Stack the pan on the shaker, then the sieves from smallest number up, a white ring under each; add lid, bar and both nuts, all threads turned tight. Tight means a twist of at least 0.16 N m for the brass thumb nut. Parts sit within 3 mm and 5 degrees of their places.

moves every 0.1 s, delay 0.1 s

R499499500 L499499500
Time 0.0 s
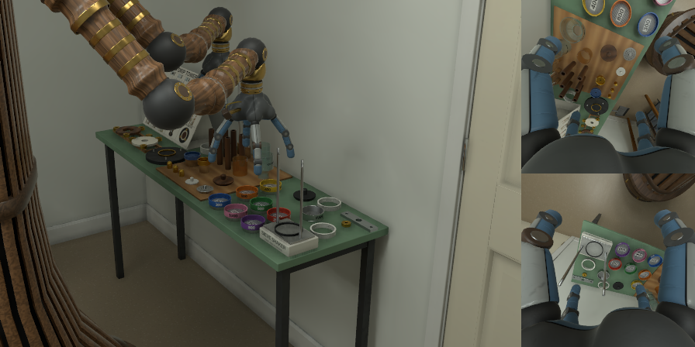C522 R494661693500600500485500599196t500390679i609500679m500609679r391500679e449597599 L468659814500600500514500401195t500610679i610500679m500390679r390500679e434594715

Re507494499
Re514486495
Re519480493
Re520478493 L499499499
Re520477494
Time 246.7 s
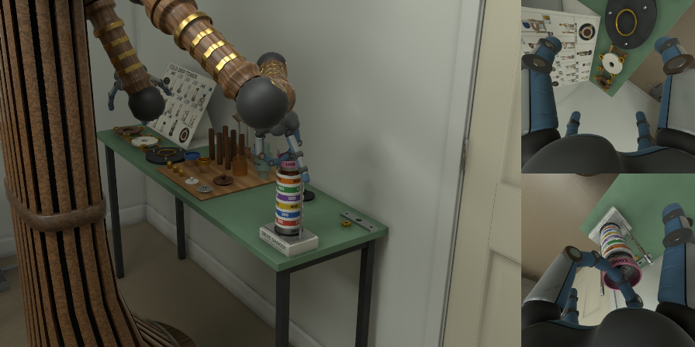C522 R514669696510599506584489552000t500492661i621500676m500509662r379500675e498594589 L389673875511582556524553419195t500610679i610500679m500390679r390500679e415638741

hold
hold
hold
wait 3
R497499501
hold
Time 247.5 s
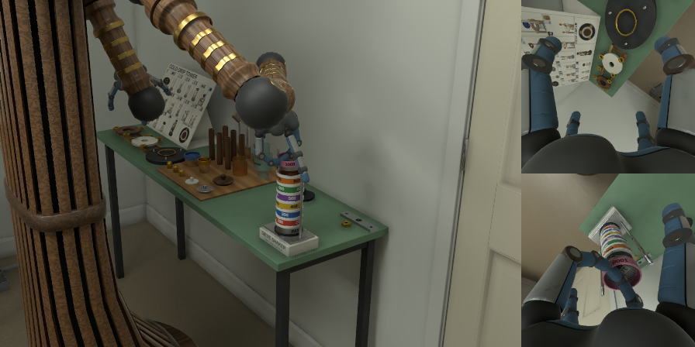C522 R513669696510599506584488552000t500492662i621500676m500509662r379500675e498594589 L388673875511582556524553419195t500610679i610500679m500390679r390500679e415638741

hold
hold
R499504501
R499509501
R499511501
R500511500
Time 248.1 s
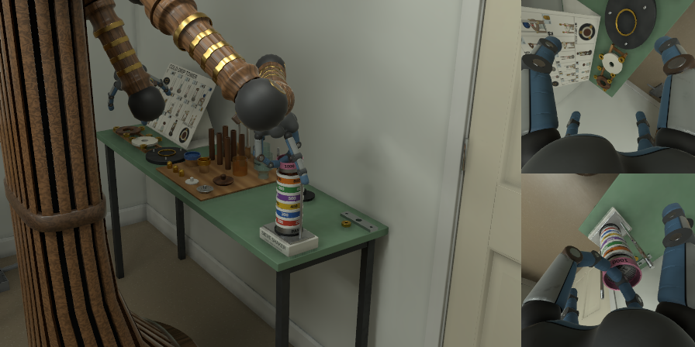C522 R513672697510599506584488552000t500492662i621500676m500509662r379500675e497595589 L388673875511582556524553419195t500610679i610500679m500390679r390500679e415638741

R499508500
R498505500
hold
R499500500
R499500500
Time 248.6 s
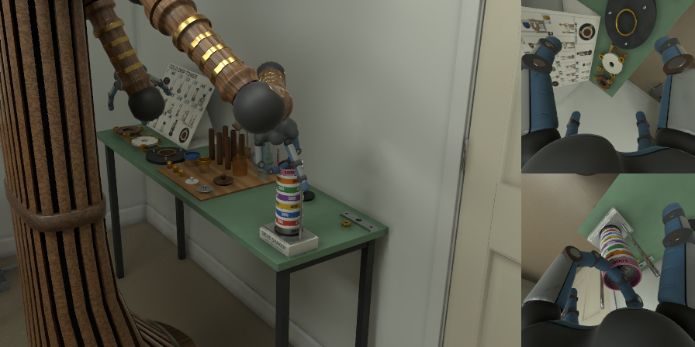C522 R513676697510599506584488552000t500492661i621500676m500509662r379500675e497596589 L388673875511582556524553419195t500610679i610500679m500390679r390500679e415638741

hold
hold
Rt500503498m500495497
R499501500t500500501m500499500
Rt500499500m500501500
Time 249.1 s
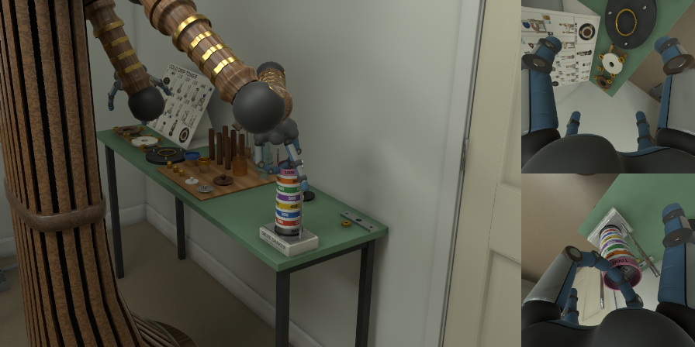C522 R513676697510599506584488552000t500492662i621500676m500510662r379500675e497596589 L388673875511582556524553419195t500610679i610500679m500390679r390500679e415638741

Rt500498500m500501500
Rt500498499m500502499
Rt500497500m500503500
R498496500t500493500i510500494m500507500r490500494
R498492500t500494501i518500489m500507501r485500491
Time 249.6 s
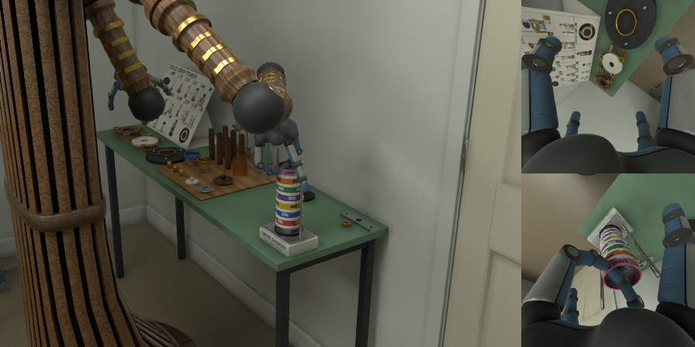C522 R513676697510599506584488552007t500487662i623500674m500514662r377500674e497596589 L388673875511582556524553419195t500610679i610500679m500390679r390500679e415638741

R499489501i518500487m500504501r482500487
R498488500i512500491r489500491
R496487498i509500492r490500492
R495487498i506500495
R498488500i504500496r496500497
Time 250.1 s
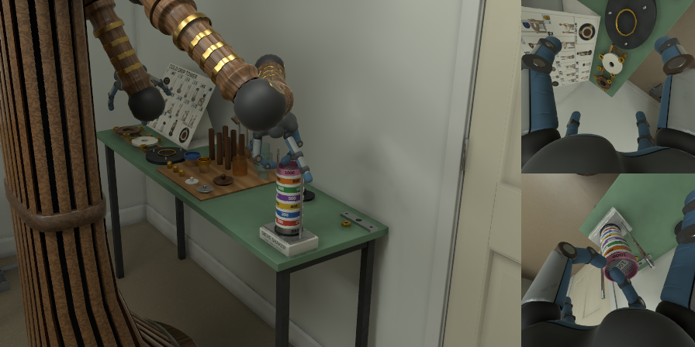C522 R513669696510599506584488552015t500483662i643500660m500518663r355500659e497594588 L388673875511582556524553419195t500610679i610500679m500390679r390500679e415638741

R501489503r499500499
R501493503i502500499
hold
Rr498500498
hold
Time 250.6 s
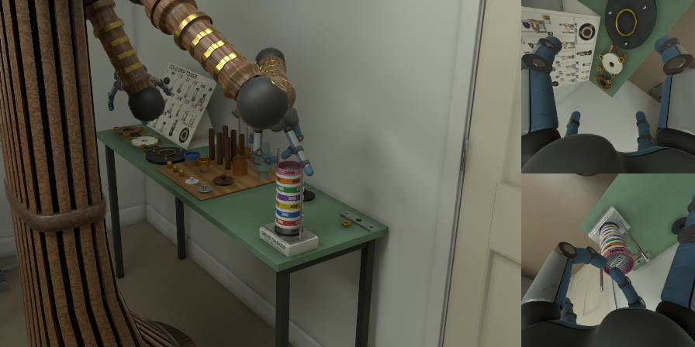C522 R513667697510599506584488552015t500483662i646500657m500518663r356500660e498594589 L388673875511582556524553419195t500610679i610500679m500390679r390500679e415638741

Rt500499501m500500501
Rt500488509i495500505m500511509r502500502
Rt500461519i483500512m500539519r514500509
Rt500438520i472500518m500567518r524500515
Rt500435508i471500516m500570507r529500515
Rt500448496i480500509m500554496
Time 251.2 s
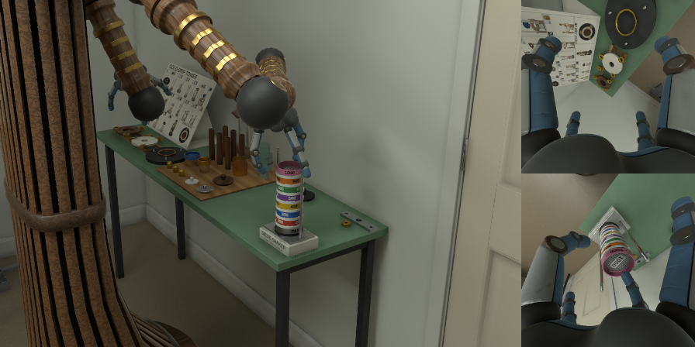C522 R513667697510599506584488552141t500420685i620500675m500580684r379500674e498594589 L388673875511582556524553419195t500610679i610500679m500390679r390500679e415638741

Rt500470494m500529495
hold
hold
R496491503t500506500i497500501m500498500r504500501
R492482507500498500500t500514500i491500501m500492500r509500501
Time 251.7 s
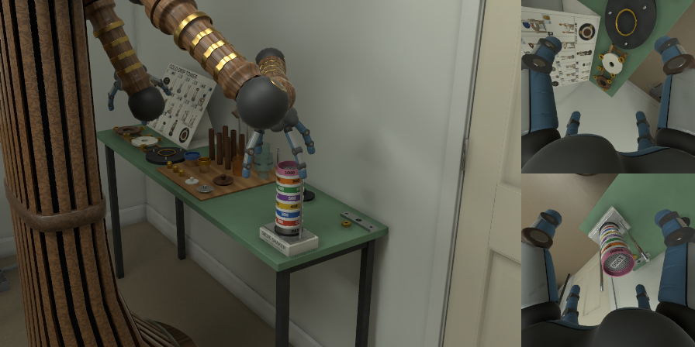C522 R513665697510599506584488552196t500392679i609500679m500609679r390500679e499593589 L388673875511582556524553419195t500610679i610500679m500390679r390500679e415638741

R490476513500497500500i488500500m500489499r512500500
R491475518499496500500t500508499i489500499m500490499r511500499
R494478523499494501500t500504499i490500499m500490499r510500499
R498483528499493501500t500504500i489500500m500488500r511500500
R502491534499492501500t500505500i488500500m500488500r512500500e528497537
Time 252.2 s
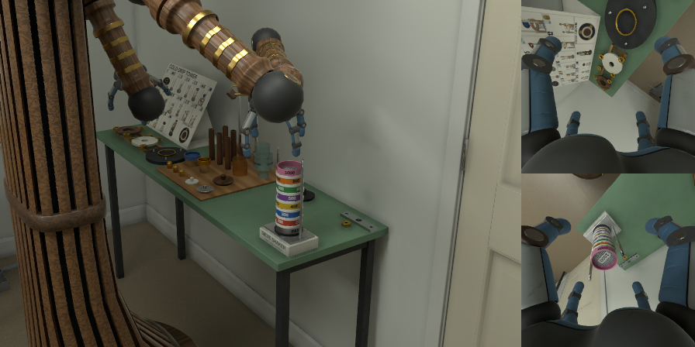C522 R510654708508599506579489560164t500407679i591500679m500591679r409500679e509592600 L388673875510582556524553419195t500610679i610500679m500390679r390500679e415638741

R505498538499491501500t500506500i488500500m500487500r513500500
R508504541499490501500t500508500i488500500m500488500r512500500
R510510541499490501500t500508500i488500500m500488500r512500500
R510515540499490501500t500508500i488500500m500488500r512500500
R511519538500491501500t500509500i488500500m500488500r512500500
